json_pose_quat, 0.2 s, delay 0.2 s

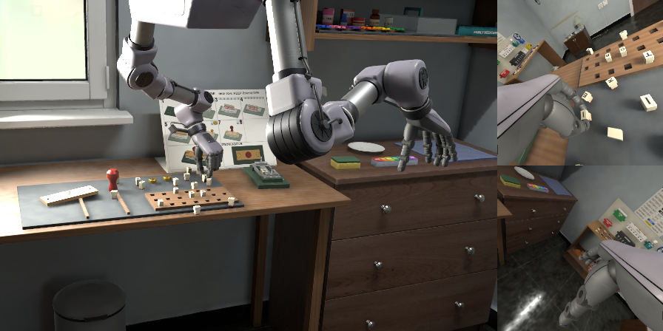R 385 -348 1072, 0 0 -100, 100 0 0, 96, tips 15 -12 123, 26 105 124, 5 106 125, -16 106 122, -40 102 103. L 337 409 834, 0 0 -100, -23 97 0, 6, tips 15 -31 124, 22 -60 126, 5 -44 74, -11 -40 66, -27 -38 59. Base. Camera -688 -1052 1413, 61 74 -29, 78 -62 6
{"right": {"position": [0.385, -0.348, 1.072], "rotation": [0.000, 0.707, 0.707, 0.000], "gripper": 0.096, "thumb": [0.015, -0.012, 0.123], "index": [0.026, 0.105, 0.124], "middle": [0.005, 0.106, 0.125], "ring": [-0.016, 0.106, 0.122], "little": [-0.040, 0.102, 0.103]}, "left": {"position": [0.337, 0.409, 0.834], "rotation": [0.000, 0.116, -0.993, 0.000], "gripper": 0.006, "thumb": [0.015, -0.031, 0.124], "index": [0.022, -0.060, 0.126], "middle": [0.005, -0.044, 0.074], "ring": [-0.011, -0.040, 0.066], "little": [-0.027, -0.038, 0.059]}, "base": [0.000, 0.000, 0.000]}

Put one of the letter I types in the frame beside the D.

{"left": {"position": [0.340, 0.407, 0.844], "rotation": [0.000, 0.122, -0.992, 0.002], "gripper": 0.000, "thumb": [0.016, -0.042, 0.121], "index": [0.021, -0.050, 0.122], "middle": [0.005, -0.044, 0.069], "ring": [-0.011, -0.040, 0.061], "little": [-0.027, -0.038, 0.056]}}
